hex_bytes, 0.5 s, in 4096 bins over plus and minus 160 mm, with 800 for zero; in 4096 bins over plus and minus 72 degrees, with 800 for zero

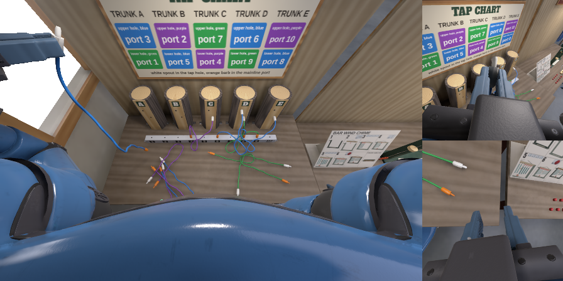R 549 645 113, 22 84 50, 91 -36 20, 36. L -293 146 274, 68 26 69, 71 -1 -70, 14. Base. Head 0 62. Camera 1738, 0 88 47, 100 0 0

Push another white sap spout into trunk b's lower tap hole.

8008008008008008009F4800800800800800800FF4800800800800800
